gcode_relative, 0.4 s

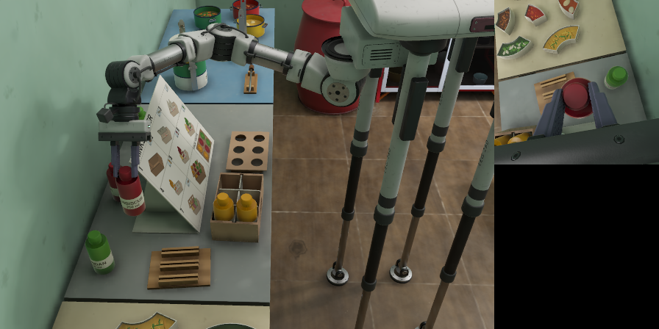R 808 268 297, 7 57 -82, 99 -12 1, 31. Base. Camera 563 1164 1065, -3 -76 -65, -100 7 -3

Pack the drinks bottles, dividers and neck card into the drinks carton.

G91 G1 X-77.0 Y-38.0 Z-6.1 A0.0 B0.0 C0.0 S22.1
